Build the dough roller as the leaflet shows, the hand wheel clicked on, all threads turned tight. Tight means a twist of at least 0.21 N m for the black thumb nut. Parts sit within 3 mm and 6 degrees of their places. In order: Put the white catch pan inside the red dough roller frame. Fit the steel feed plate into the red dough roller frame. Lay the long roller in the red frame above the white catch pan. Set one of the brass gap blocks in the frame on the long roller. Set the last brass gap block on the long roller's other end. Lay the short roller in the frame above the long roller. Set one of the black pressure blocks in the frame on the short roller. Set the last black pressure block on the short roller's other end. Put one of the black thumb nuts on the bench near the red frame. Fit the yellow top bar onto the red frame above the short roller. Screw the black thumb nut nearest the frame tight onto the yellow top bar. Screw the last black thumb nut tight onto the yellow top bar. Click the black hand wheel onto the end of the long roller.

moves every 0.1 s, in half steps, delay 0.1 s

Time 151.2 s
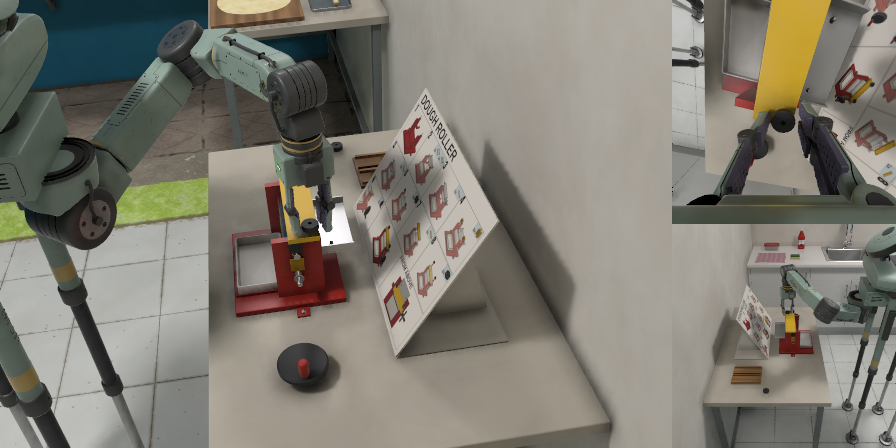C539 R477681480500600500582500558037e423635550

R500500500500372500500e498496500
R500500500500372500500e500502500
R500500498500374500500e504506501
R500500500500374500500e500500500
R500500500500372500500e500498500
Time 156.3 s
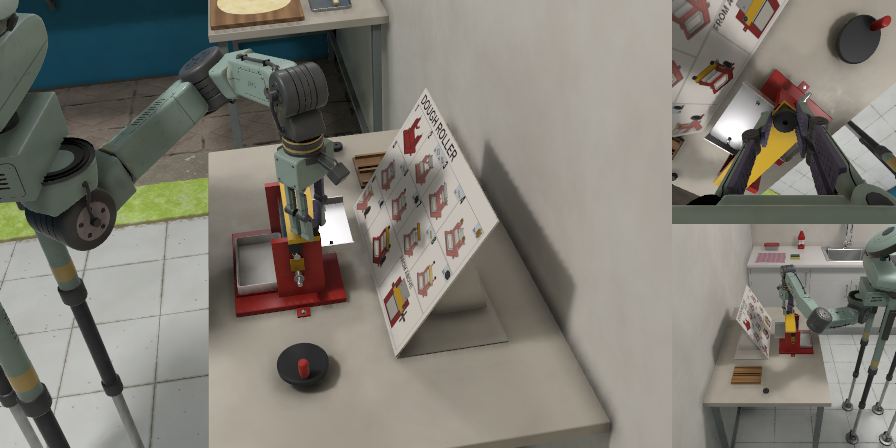C539 R478681480500600500434500425036e430649551

hold
R500500498500470500500
R500500500500422500500e484468500
R498500500500386500500
R498498500500374500500e468444499
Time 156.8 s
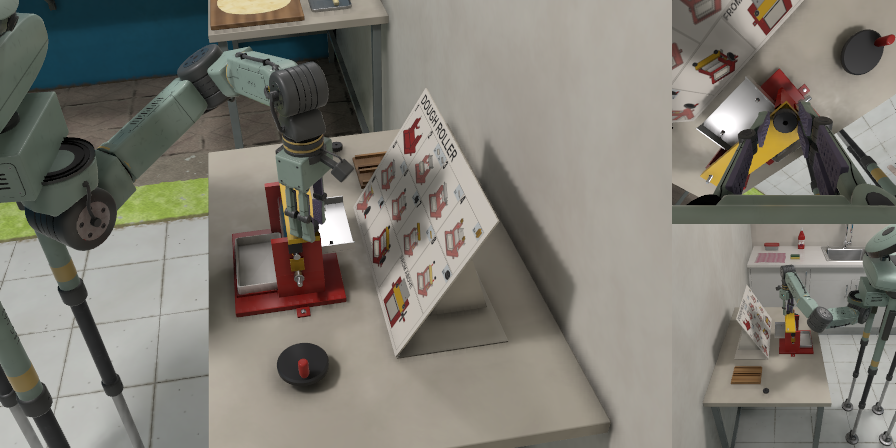C539 R478681480500600500464500407037e428644551

R500500500500376500500e468442495
R500500500500372500500e481462495
R500500500500374500500
R500500500500374500500e496496499
R500498500500374500500e502506500
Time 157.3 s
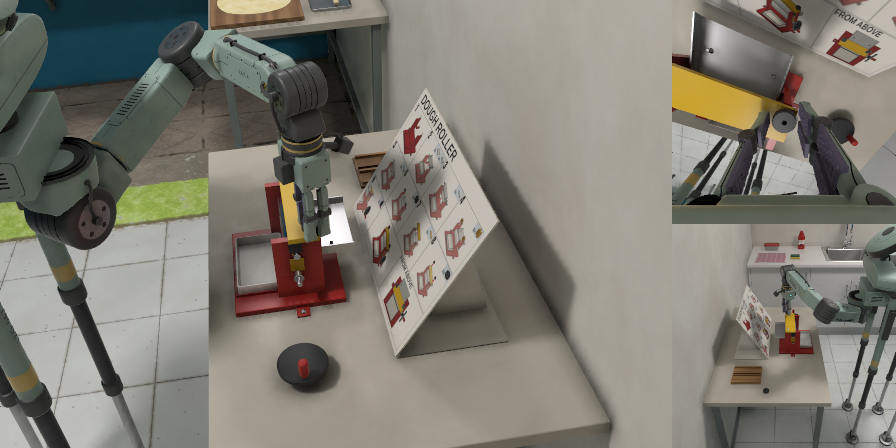C539 R477681480500600500559500419037e423635550

R498500500500374500500e504508503
R500500500500372500500e502502500
R500500500500374500500e500498500
R500500500500376500500e498496498
R500500500500374500500e500500500
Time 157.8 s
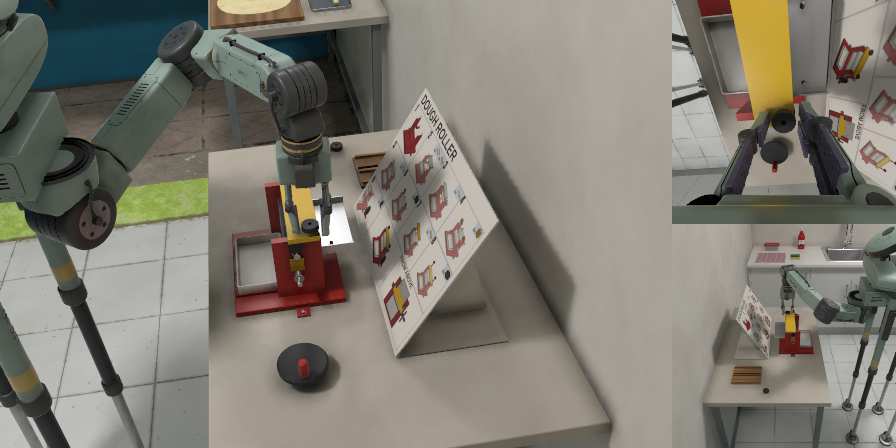C539 R477681480500600500596500528037e423635551

R500500498500374500500e504508501
R500500498500374500500e500498498
R500500500500372500500e500498500
R500500500500372500500e500500500
R500500500500374500500e502502500
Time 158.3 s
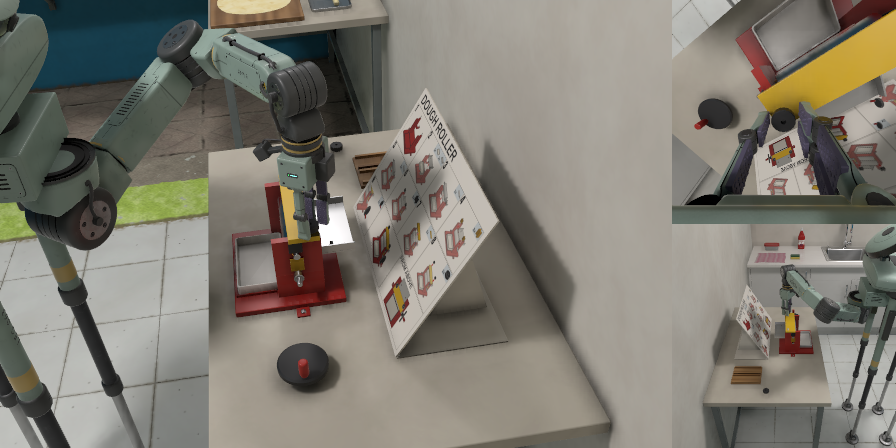C539 R477681480500600500518500598037e423636551

R500502500500372500500e502504500
R500500500500374500500e500498500
R500500500500376500500e498496500
R502498500500374500500e502502500
R500500500500372500500
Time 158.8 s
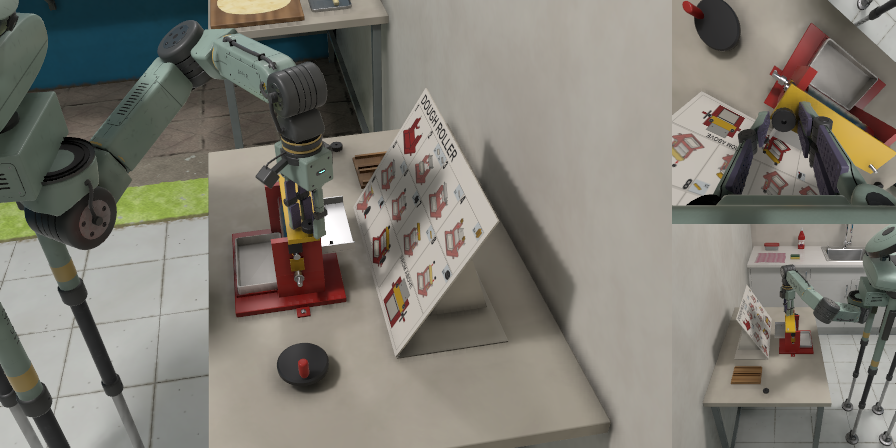C539 R477681480500600500419500559037e423635550

R500500500500390500500e496496499
R500500500500412500488e498500502
R500500500498444500500
R502500500500476500500
R500500500500494500500
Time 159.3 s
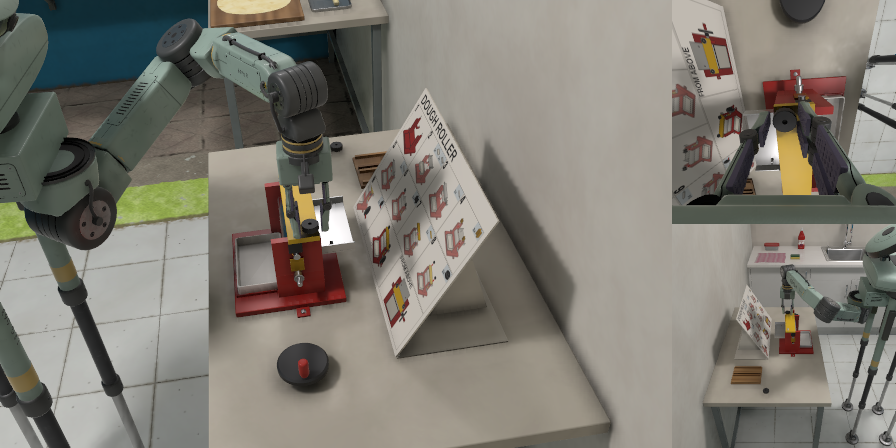C539 R478681480500600500401500489032e423634550

hold
R502500500500532500500
R500500500500580500496
R500500500500614500500
R500500500500626500500e525550506
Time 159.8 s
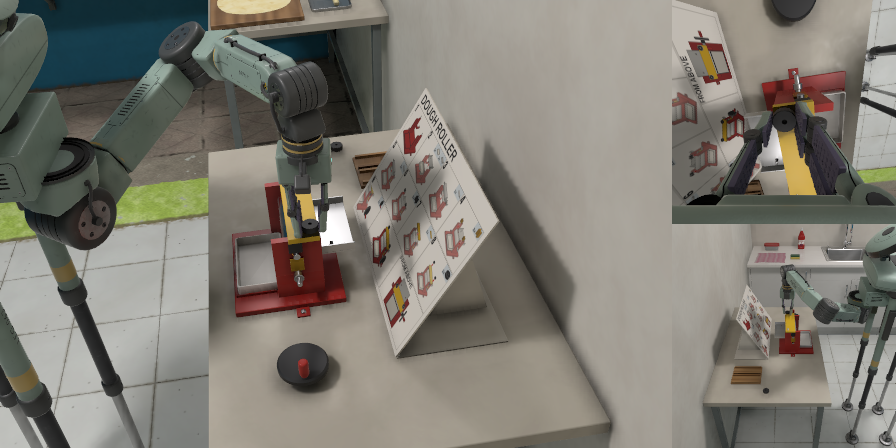C539 R477681480500600500400500510028e425638551

R500500500500628500500e510522504
R500500500500628500500e500504502
R500500500500626500500e500502502
R500500502500624500500e498498502
R500500502500626500500e499506504
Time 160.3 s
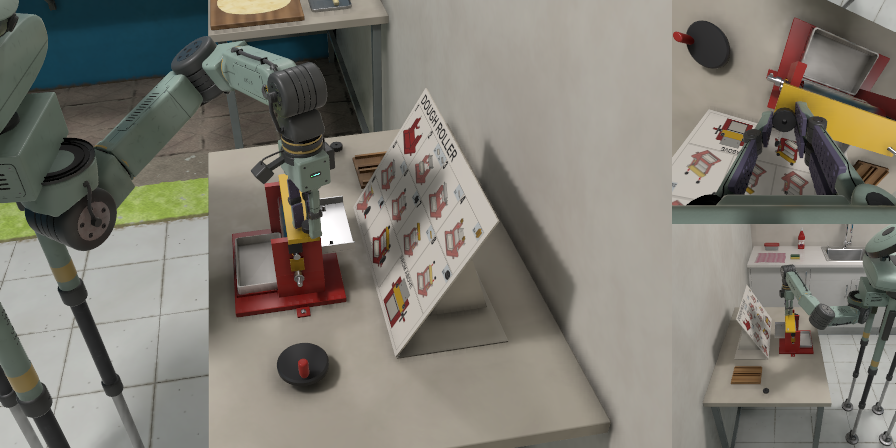C539 R477681479500600500475500597028e428644551

R500500502500628500500e498500502
R500500502500628500500e500502500
R500500502500626500500e498500502
R500500502500626500500e498500502
R499500504500626500500e498500502
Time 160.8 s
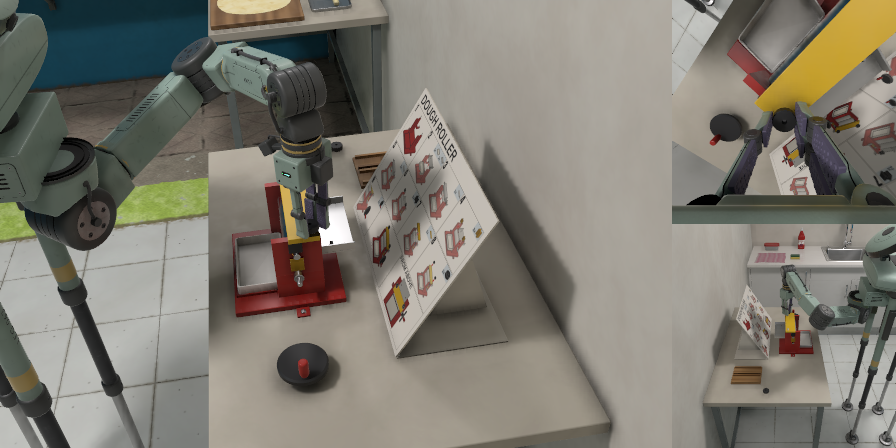C539 R477681479500600500568500573028e428644551

R501500504500626500500e496496501
R501500504500624500500e498496500
R502500502500626500500e500500500
R502500502502626500500e500498500
R502500502502626500500e504504499
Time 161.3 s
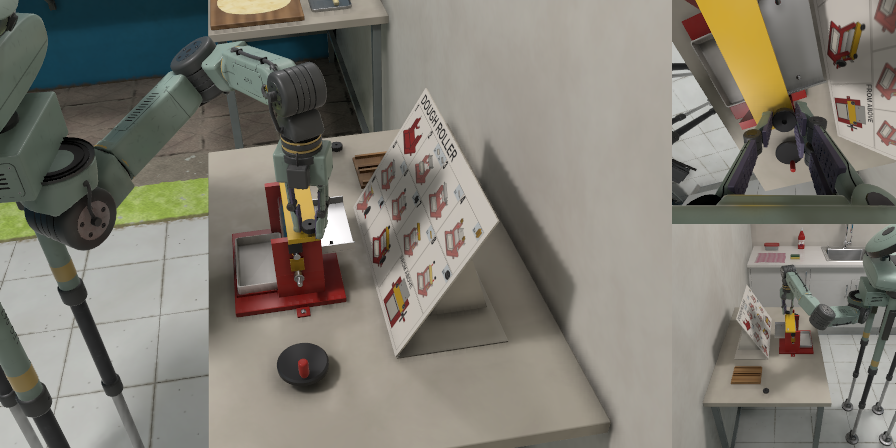C539 R477681479500600499596500471028e428644552

R502500502500628498500e498498500
R504500503500628500500e500500500
R504500503500628500500e500500500
R504500503500626500500e500498500
R502500500500628498500e502504500
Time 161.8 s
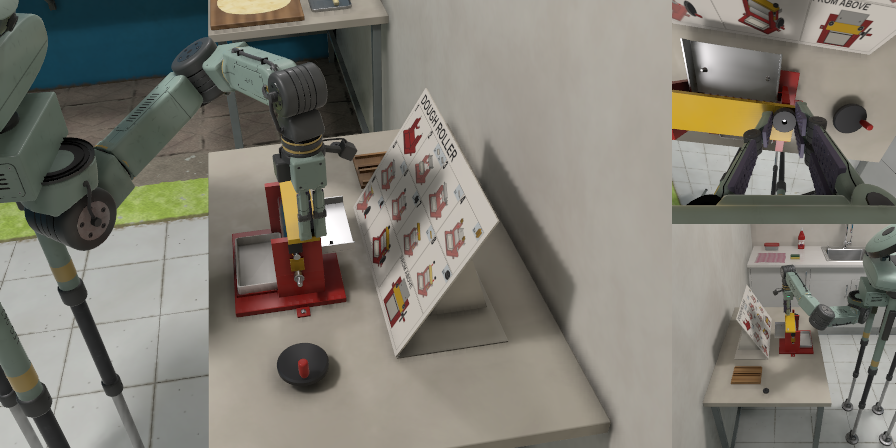C539 R477681480499600500506500400028e428644551

R502500500500614498500e510520502
R502500500500592500500
R502500500500560500500e510520500
hold
hold
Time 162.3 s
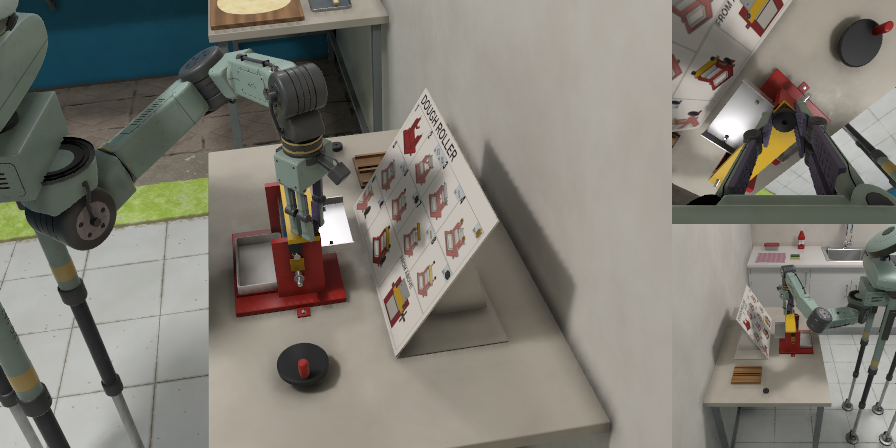C539 R477681480500600500435500424028e430649551

R502500500500500500500
hold
R502500500500500500510
R502500500500500500509
hold
hold
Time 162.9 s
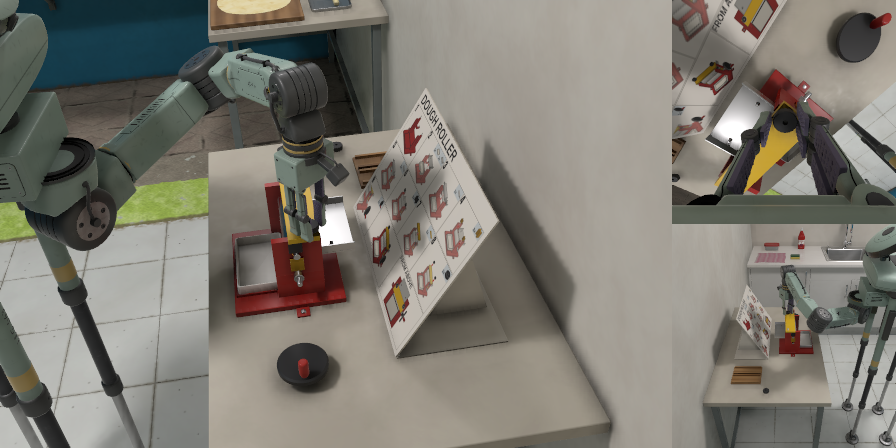C539 R478681480500600500432500426037e430648551

R500500500500498500500
R500500500500468500500
R500500500500420500500e481470503
R500500502500386498500
R498500502500374498500e470448499
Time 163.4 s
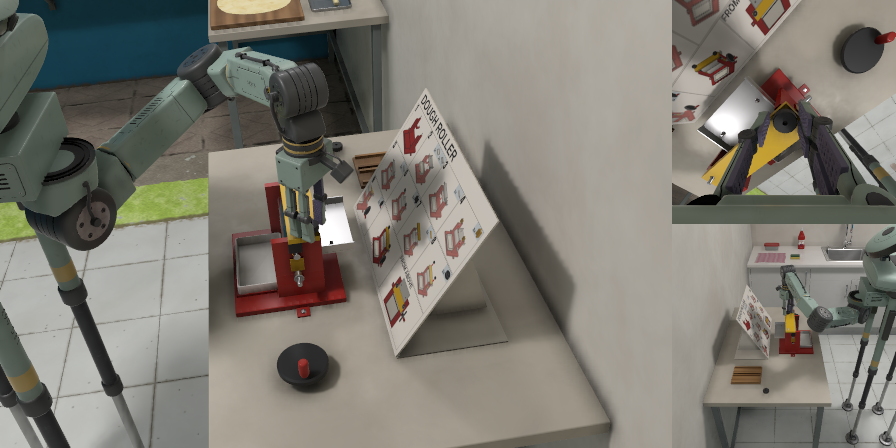C539 R478681480500600500462500408037e428644551

R498500500500374500500e468442495
R500498500500374500500e481462495
R500498500500372500500
R500500500498376500500e496498501
R500500500500372500500e501508504
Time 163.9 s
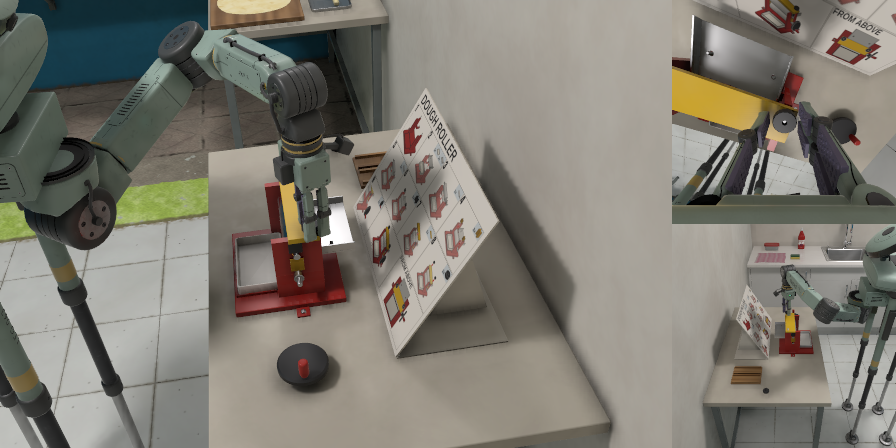C539 R477681480500600500566501425037e423635550

R500502500500374500500e504508503
R500500498500376500500e502502500
R498500500500374500500e500500500
R500500500500374500500e498496500
R500500500500374500500e500502500
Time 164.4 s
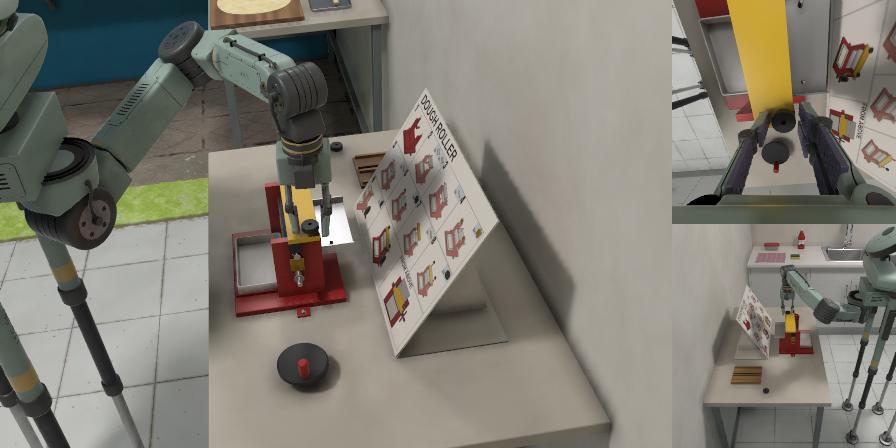C539 R477681480500600500597500525037e423636551

R500500498500372500500e498498500
R500500498500374500500e498496500
R500500500500384500500e502502500
R500500500500404500488e504506501
R500500500500438500500
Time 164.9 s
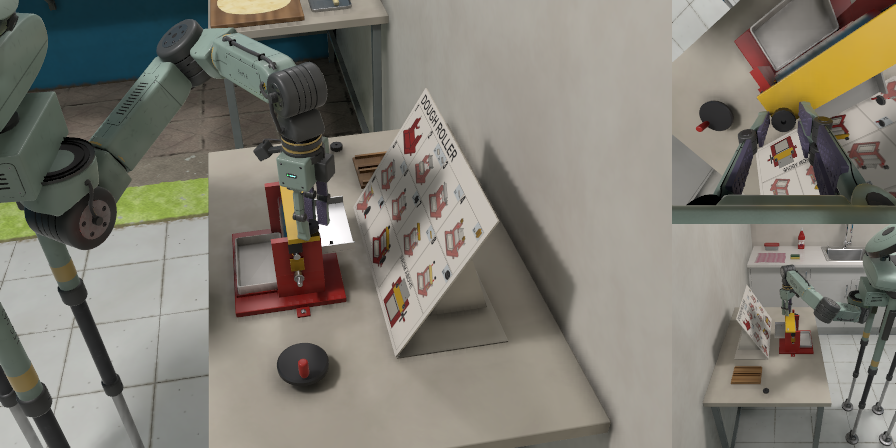C539 R477681480500600500525500597037e423636551

R500500500500472500500
R500500500
hold
hold
R500500500500502500496
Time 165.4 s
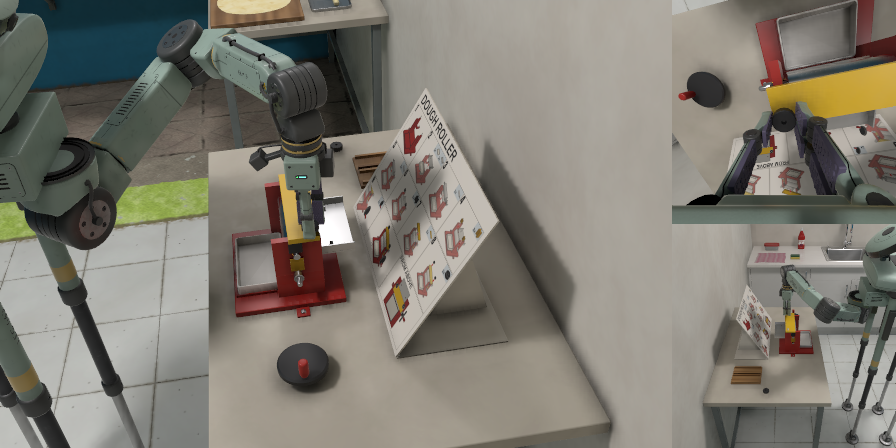C539 R477681479500600500505500600028e423635550

R500500500500532500500
R500500502500578500500e519536505
R500500502500614500500
R500500502500624500500e524546504
R500500502500628500500e510520502
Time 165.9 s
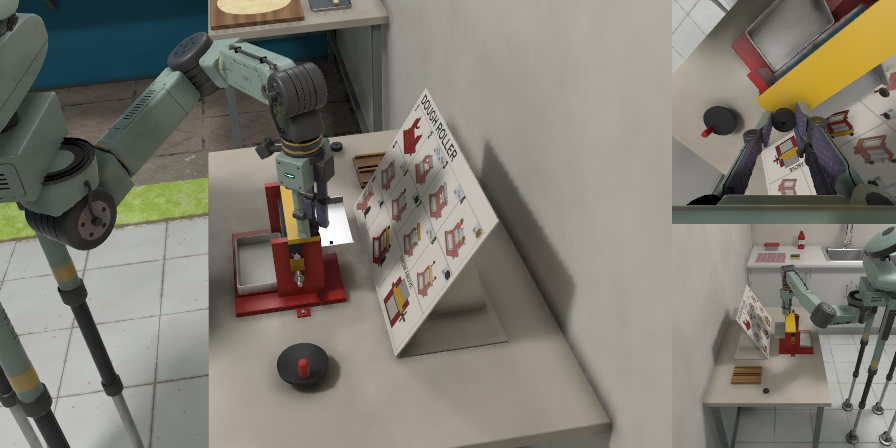C539 R477681479500600500568500574028e428644551

R500500502500624500500e496494499
R500500502500628500500e500500500
R500500502500626500500e498496500
R502500502500626500500e500500500
R502500502500628500500e500500500
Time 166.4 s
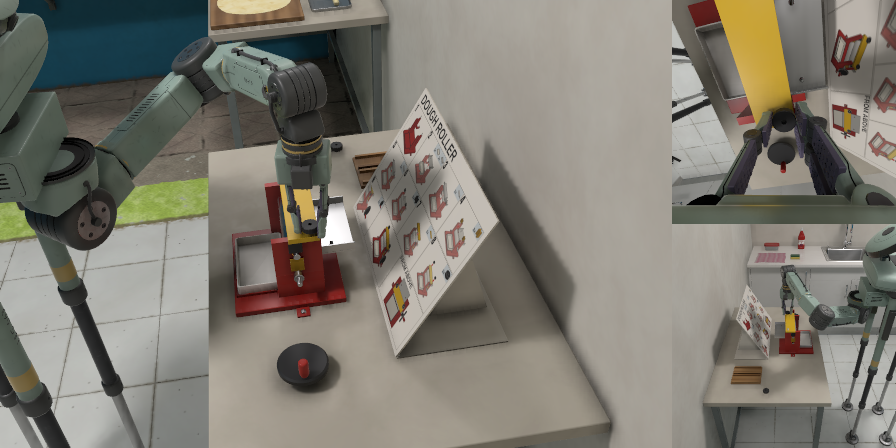C539 R477681479500600500596500473028e428644551

R502500502500626500500e498498502
R502500502500626500500e500502502
R502500502500612498500e498498500
R502500502500590498500e496496501
R502500502500562500500
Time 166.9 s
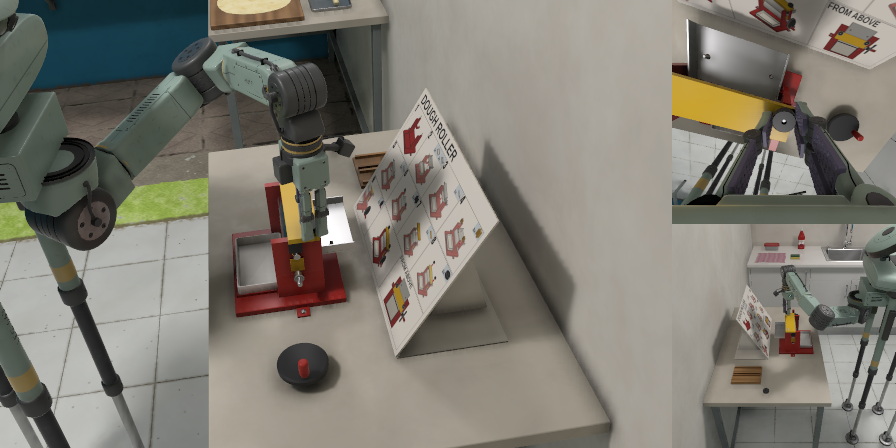C539 R477681480500600500529500404028e428644551

hold
hold
R500500502502500498490
hold
hold
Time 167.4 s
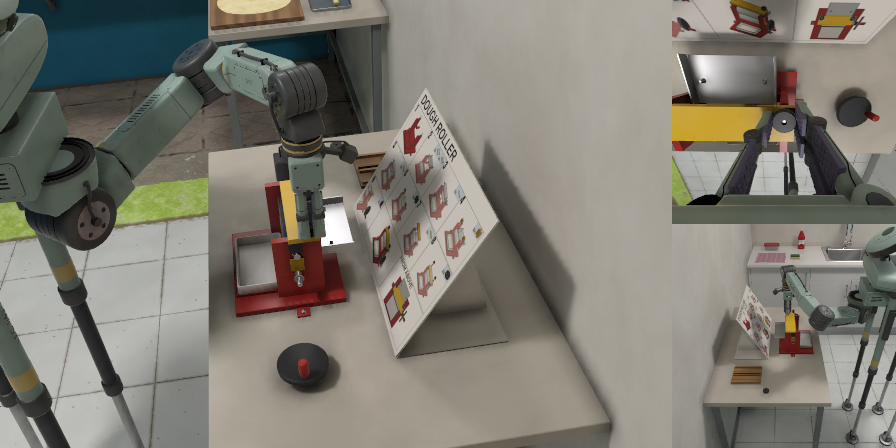C539 R477681480500600500516500401027e428645552

hold
hold
hold
R502500502500516500500e500502500
R502500502500534500500e496492499
R500500502500544500500e492484499
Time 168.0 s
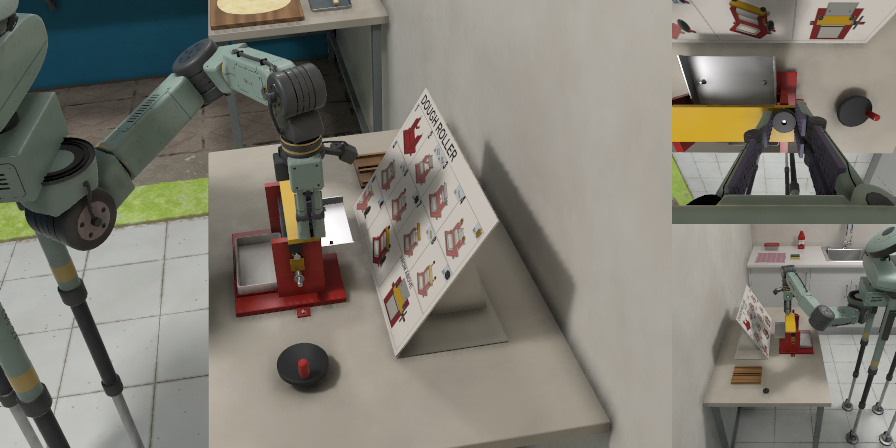C539 R477681480500600500512500401027e428645552

R500500500500494500500e502504500
Re506510499
hold
hold
hold
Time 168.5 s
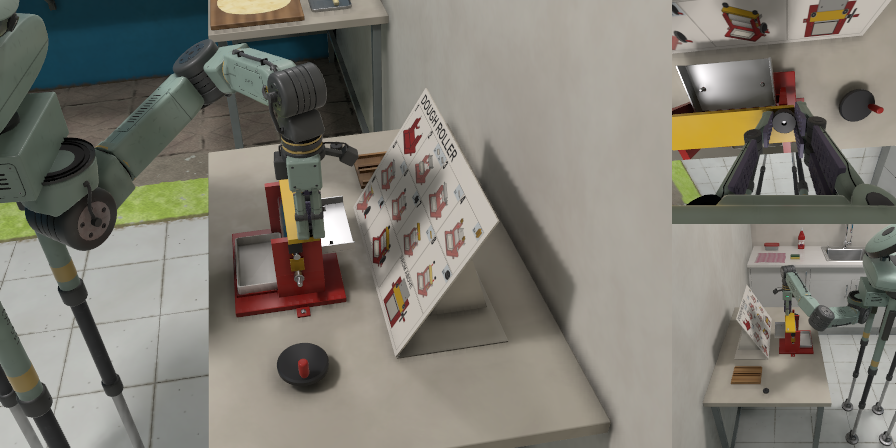C539 R477681480500600499506499400027e428645552

R500500500500512500500
R500500500500524500500e496492499
R500500500500532500500e488480500
R500500500500532500500
R500500500500522500500
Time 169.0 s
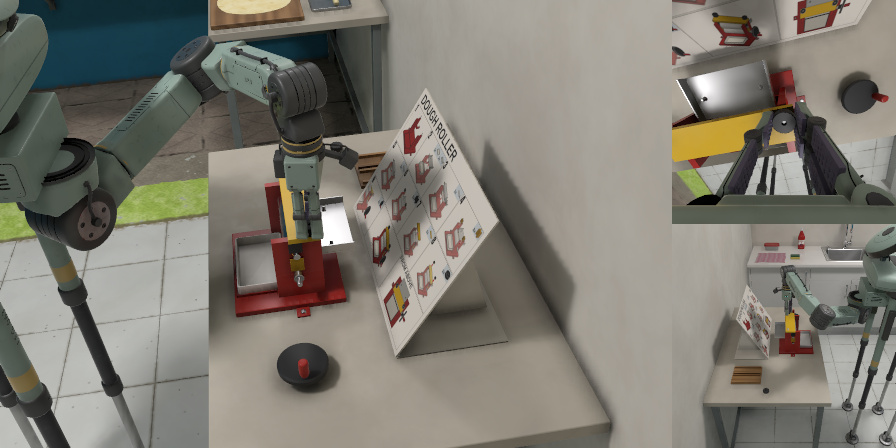C539 R477681480500600499489499401027e427643552

hold
hold
R500500500500502500511
hold
hold
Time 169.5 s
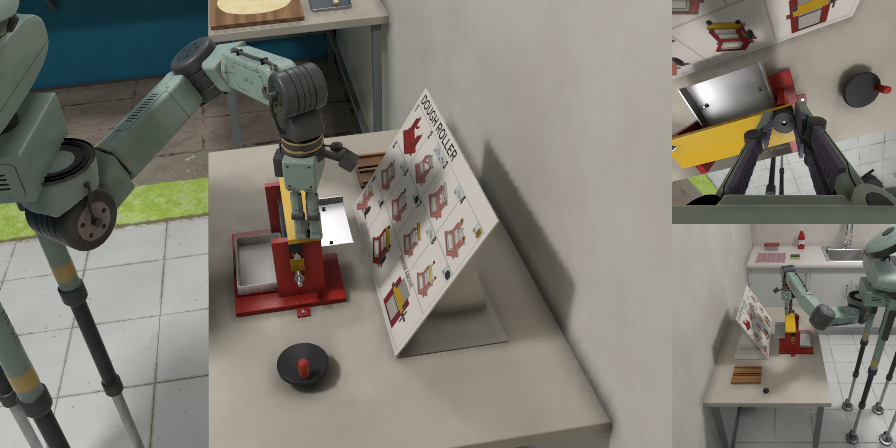C539 R477681480500600499485499401031e427644552

hold
hold
hold
R499478504e494484497
R500454510500494500500e488472496
R503434535500474500500e473462502
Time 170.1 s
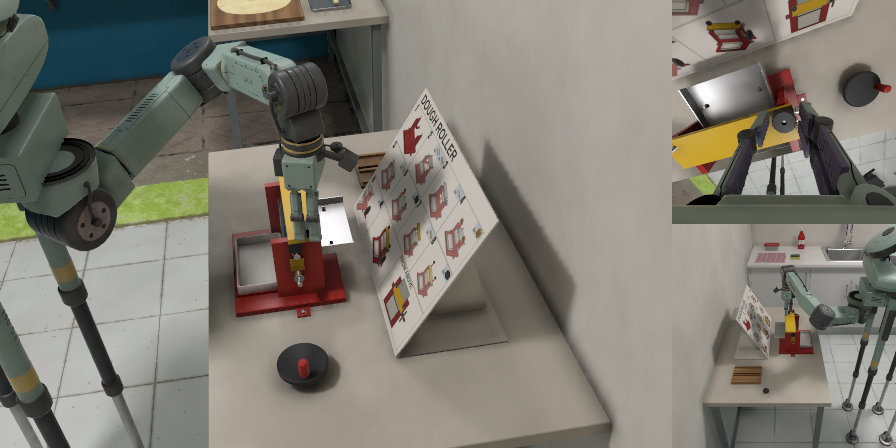C539 R478679480500600499485499401038e426641551

R503434561500452500508e456462511
R506462590500430500500e437472525
R508498608500418500500e430488534
R508524617500412502500e428498535
R507530614500414502500e433500530
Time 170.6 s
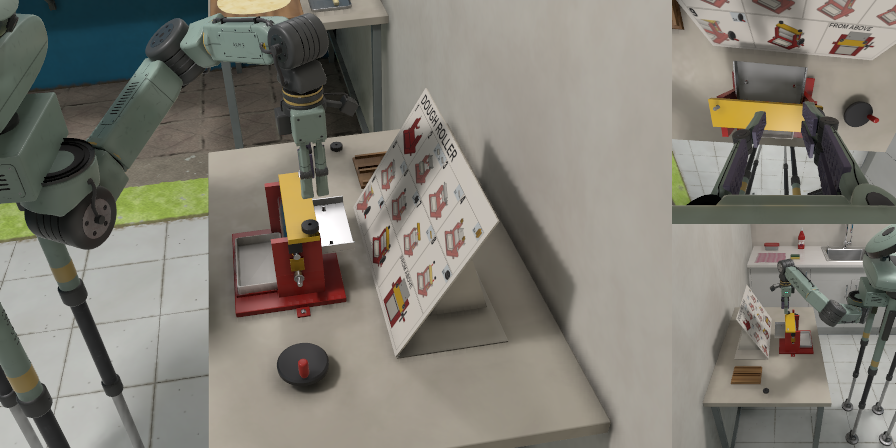C539 R479670500500600499537499407046e411636557

R507534614502412500500e437500525
R507532612502412500500e446500520
R507534614502412500500e449500516
R508534617502412500500e455500513
R508534617502412500500e462500510
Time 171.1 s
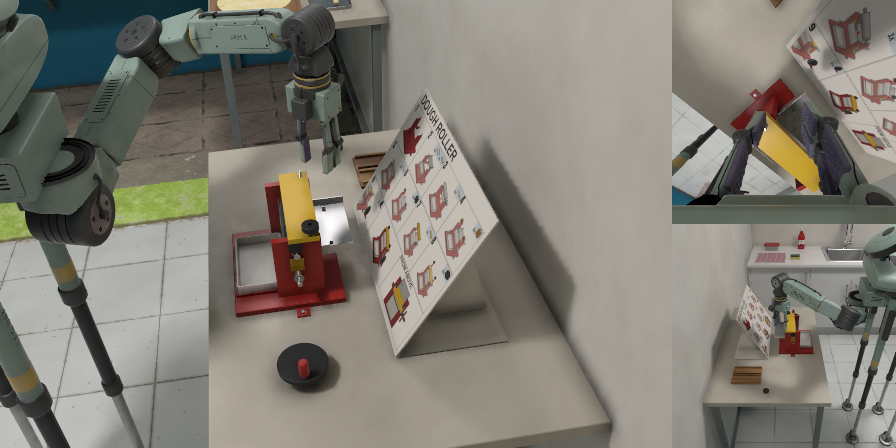C539 R480678529500600499591500459046e398636562

R507534614500412500500e470500508
R507534614500412500500e477502507
R509534615502412500500e487504504
R509532615502412500500e493506503
R507532612502412500500e501510504
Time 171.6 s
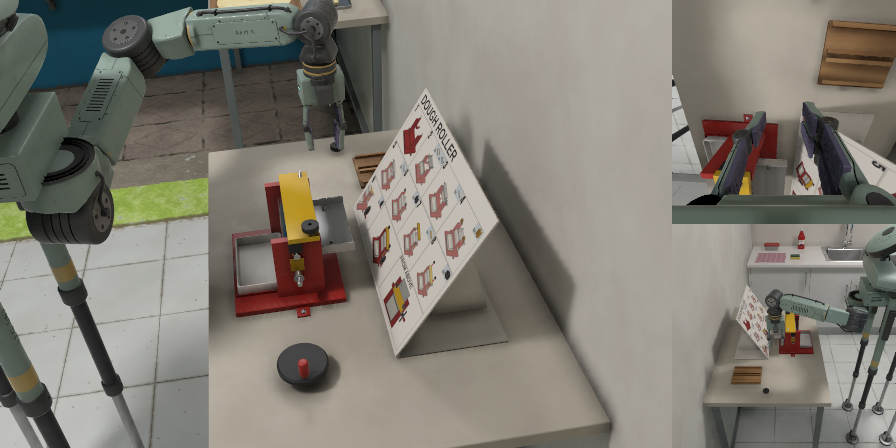C539 R482687558499600499593501536046e393637564

R507532610502414498500e507514505
R509534613502412498500e516518504
R509536613502414500500e524520502
R509540611502414500500e532522501
R509554599502424500500e532530501
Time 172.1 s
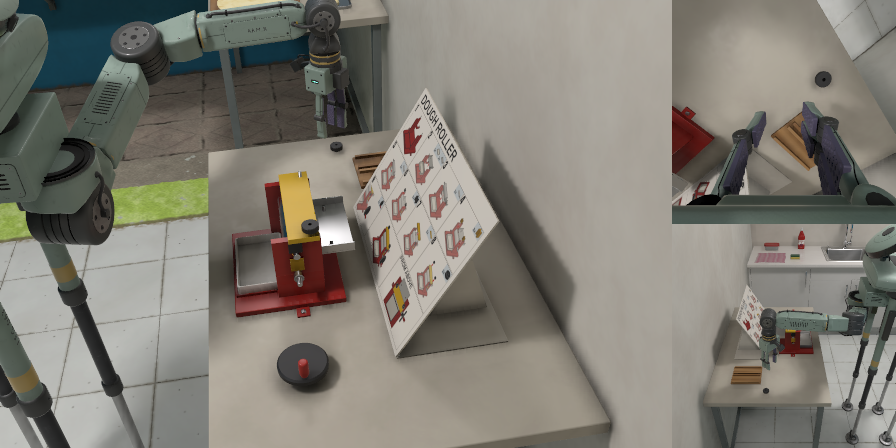C539 R484696587499600499542501591046e398642565

R507566586502434498500
R506566554502458498500
R504554525502478500500
R503530507
R502512500
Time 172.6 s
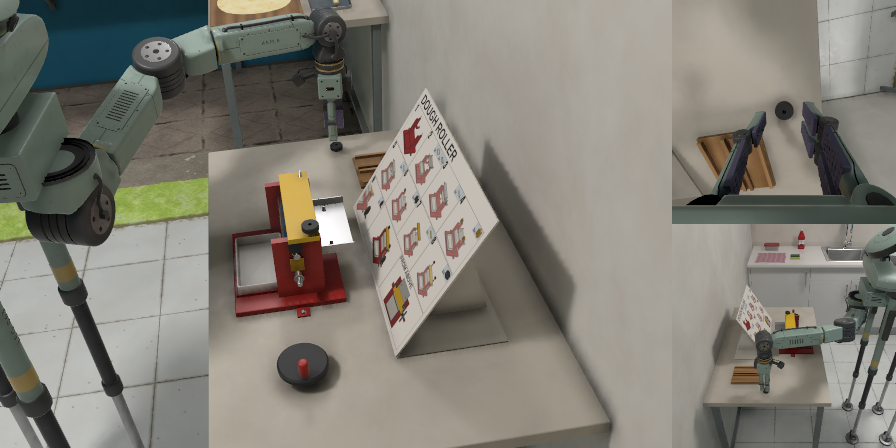C539 R485710603499600500501500600046e403650566

R500500498500502498500
hold
hold
R504522499
R507540497
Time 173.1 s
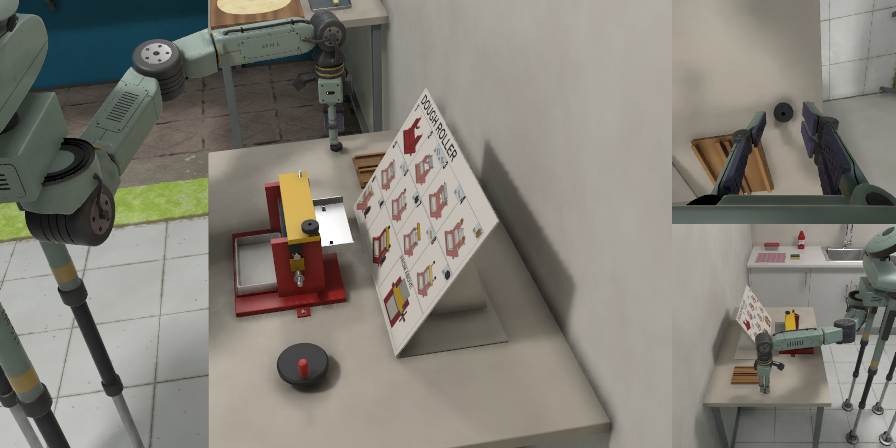C539 R485711603500600500502500600046e402651566

R507544497e506516503
R504530499e504506501
R500514500
hold
hold
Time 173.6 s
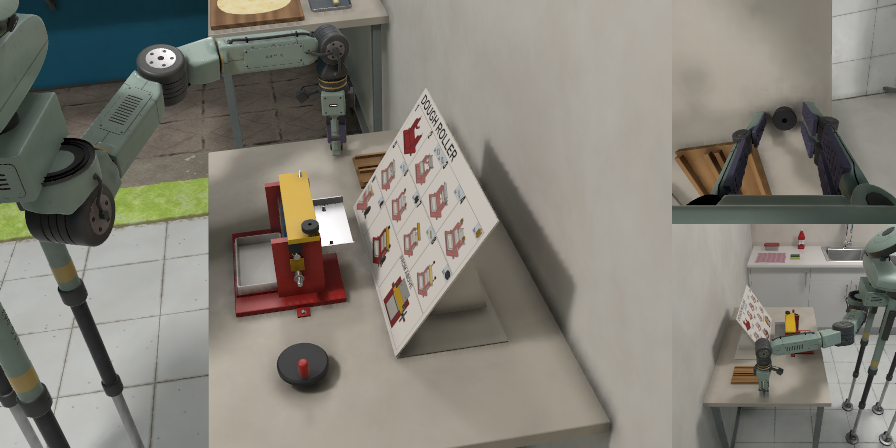C539 R486718602500600500502500600046e403653567

R500500500500500500473
hold
R500500500
hold
hold
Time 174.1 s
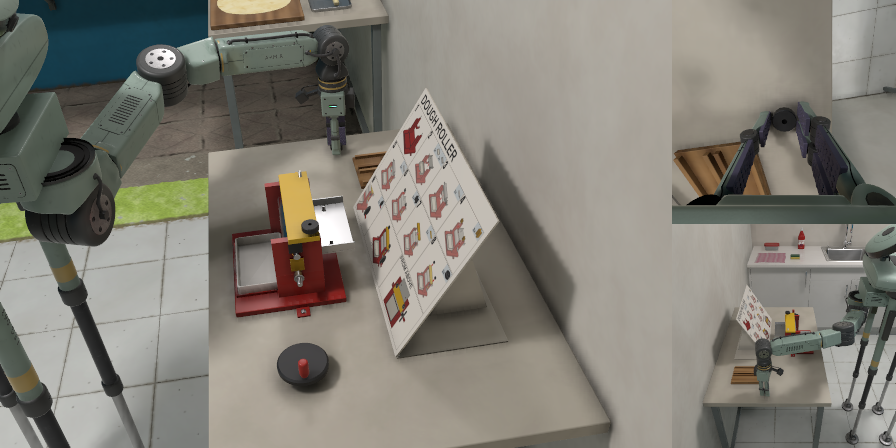C539 R486719602500600500502500600027e403653567

hold
hold
hold
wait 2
R500480498500498500500
R497458491500492500500
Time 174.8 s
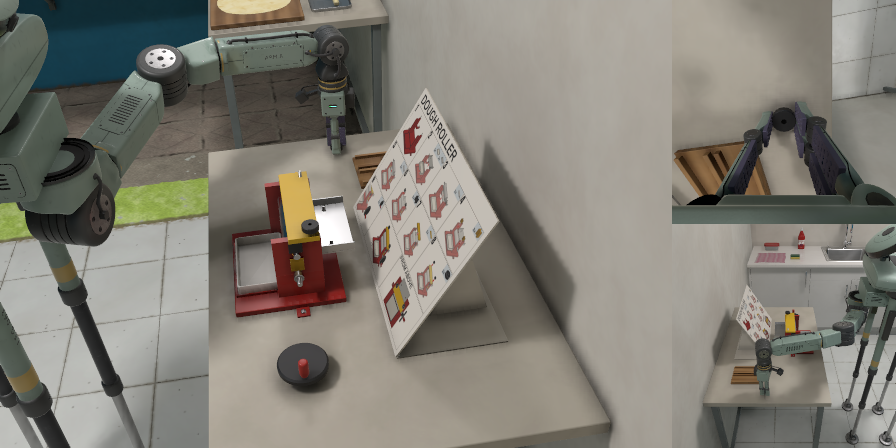C539 R486718602500600500502500600027e403653567

R493438467500476500500
R489434440500456500500
R485436417500440500500
R482444404498430502500e460472500
R481448400498428502500e467488503
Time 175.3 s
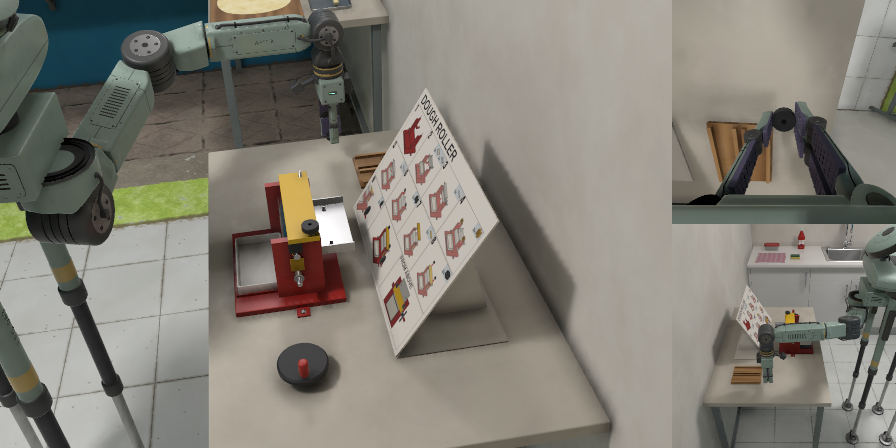C539 R483703589500600501468499595027e394643566

R483450402498426502500e471498504
R481450402498426500500e476486498
R481450398498424500500e480488499
R481448400498426500500e487478494
R481450398498426500500e493478493
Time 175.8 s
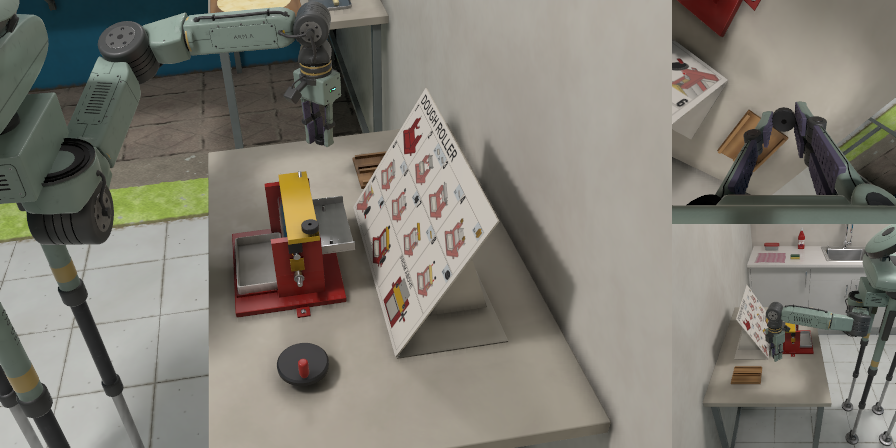C539 R479690564501600501417500556027e388639565

R481450400498426502500e499482492
R483450400498426502500e507490495
R483450400498426502500e515494494
R483452400498426500500e517490493
R481458398498426500500e523494493
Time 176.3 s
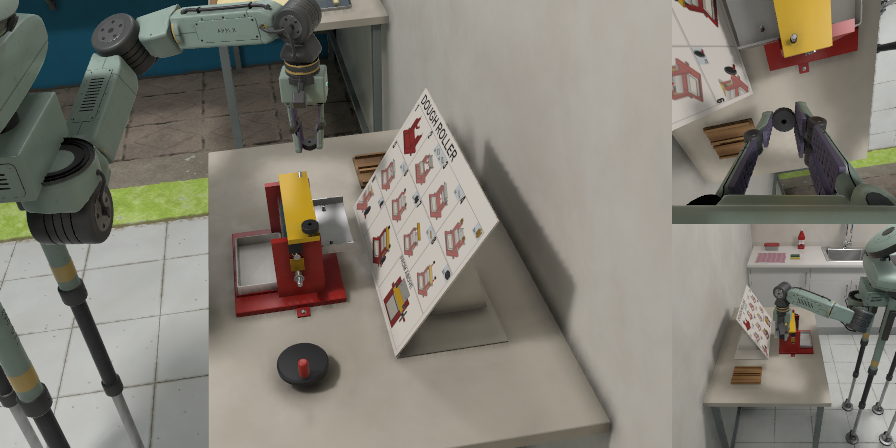C539 R474677538500600501400500494027e390635563

R482472406498432500500e525496494
R488502435498452502500e518504499
R495524469498476502500
R500526490
R500512498498498500500
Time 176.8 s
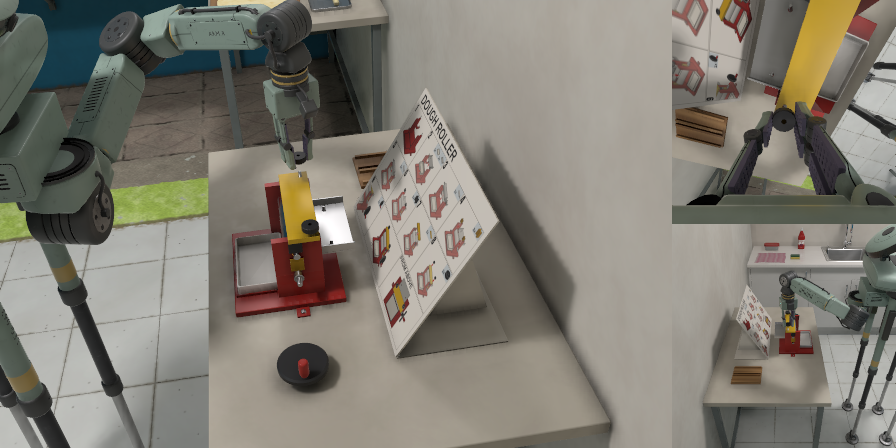C539 R471676522500600500411500454027e393636563

hold
hold
R500502500
R500506498
R500508498
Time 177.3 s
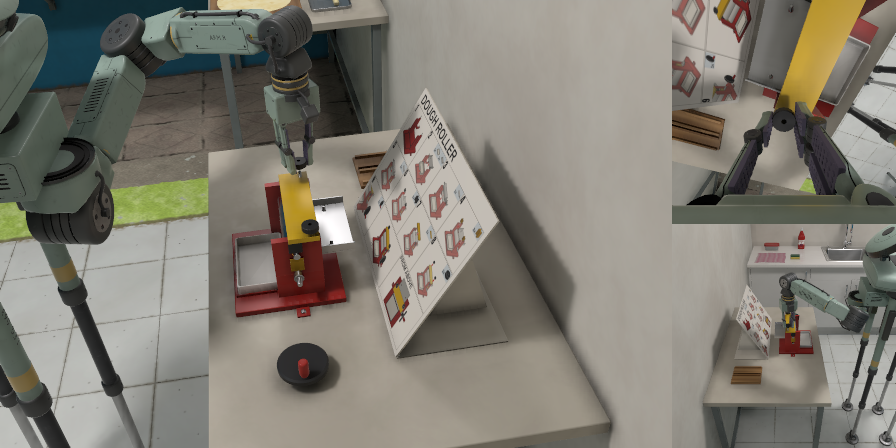C539 R471677522500600500412500453027e393636563

R502508500
R502510500
R500510500
R500508500
R500508500
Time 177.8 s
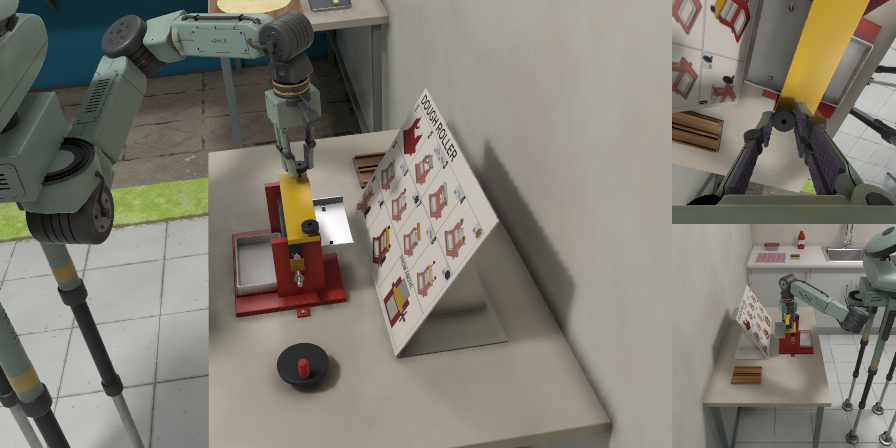C539 R471679522500600500411500453027e393637564

R500506500
R500504500
R500504500500500498500
R500504500
hold
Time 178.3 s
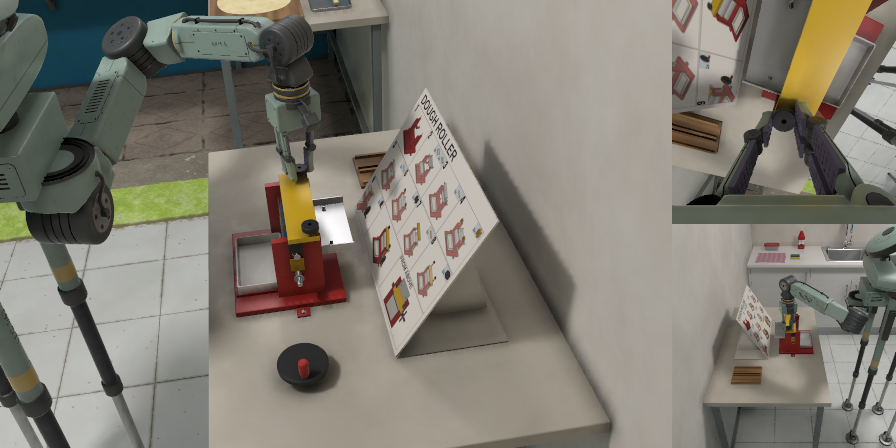C539 R471680522500600500412500453027e393638564

R500500500500500500500
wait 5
R500500500500548498507
R500500500500598498500
R500500500500624498500e517538511
R500500498500624500500e508514503
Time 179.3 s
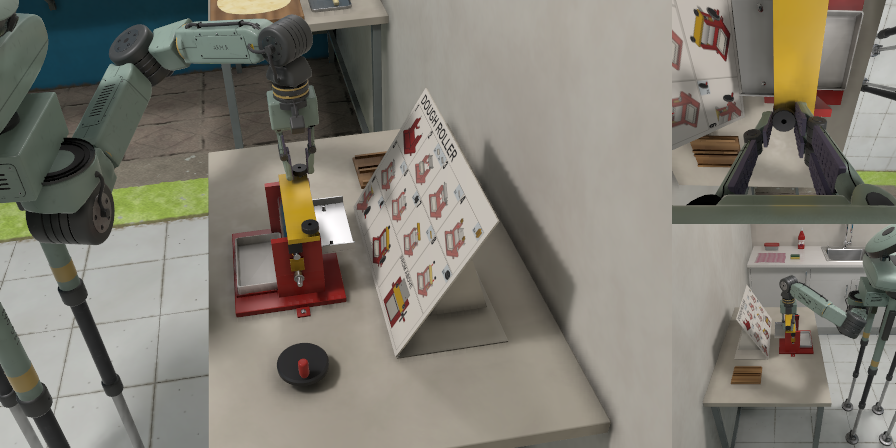C539 R471680522500600500400500506027e396644566

R500500498500622498500e498498500
R500500500500624500500e500504502
R500500500500626500500e498498500
R500500500500624500500e500500500
R500500500500626500500e500500500
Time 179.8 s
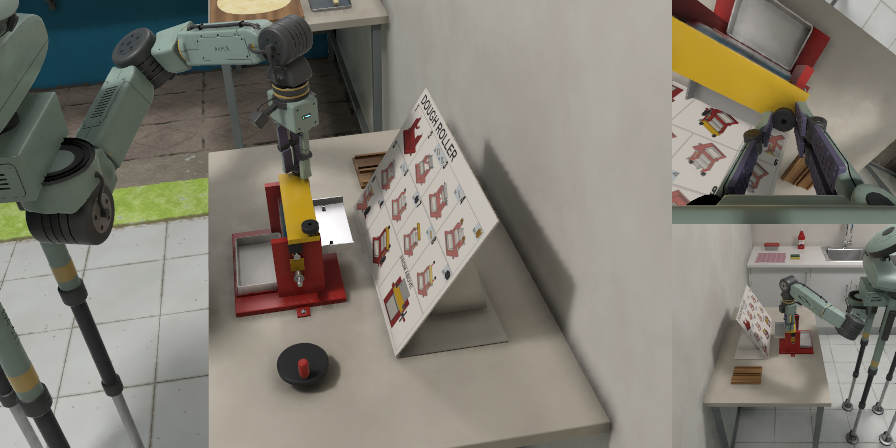C539 R471680522500600499459501591027e396644566

R500500500500626500500e500498500
R498502500500624500500e500500500
R498502500500626500500e496494499
R498502500500628500500e500496498
R498502500500624500500e500500500
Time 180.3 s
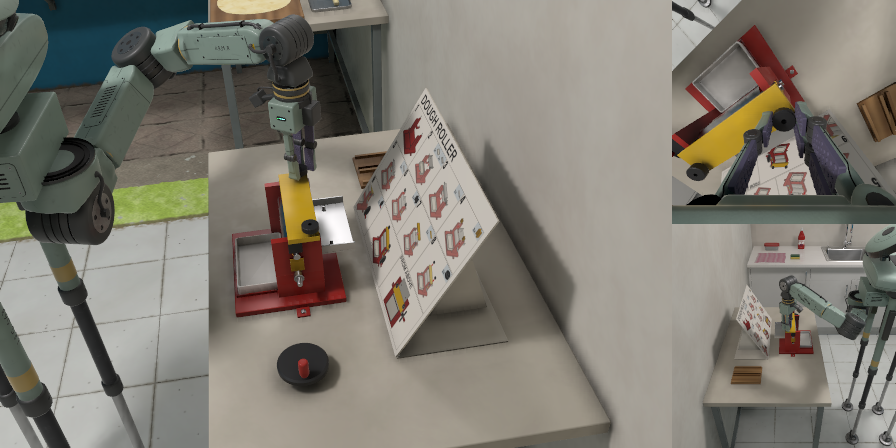C539 R471680522500600499562501578027e396643566

R500502500500626500500e500500500
R500502500500624500500e502504500
R500502502500626500500e498498500
R500502502500626500500e500500500
R500502502500626500500e500500500
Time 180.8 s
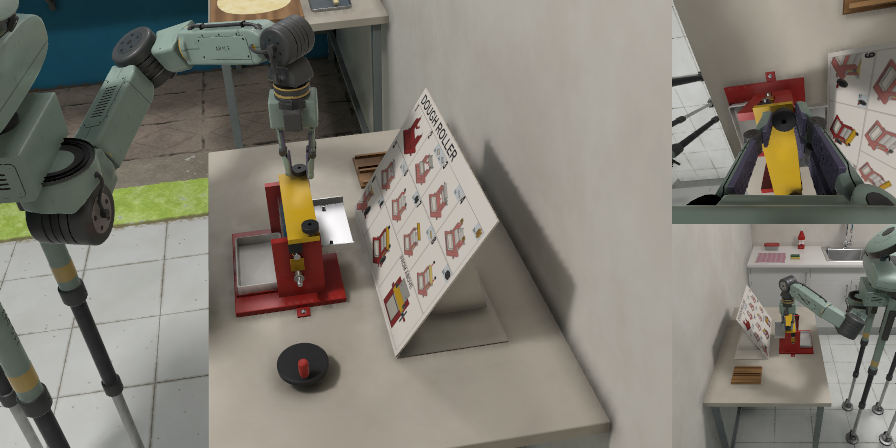C539 R471680521499600500598501480027e396643566

R500502502500626500500e500500500
R500502502500626500500e500504502
R500502502500624500500e498498500
R500502502500622500500e504510503
R500502502500618500500e504510503
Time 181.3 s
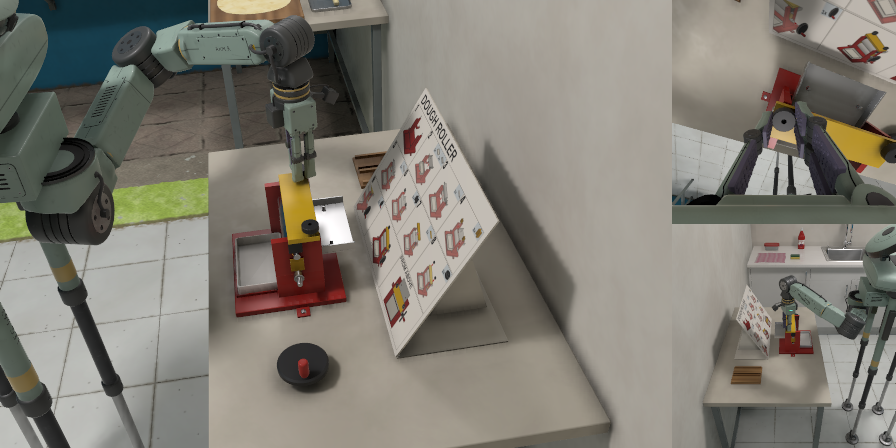C539 R471680522500600500527501404027e396644566

R500502502500596500500e500502500
R500502500500566500500
R502502500500532500500
R502502502500512500500e502502500
hold
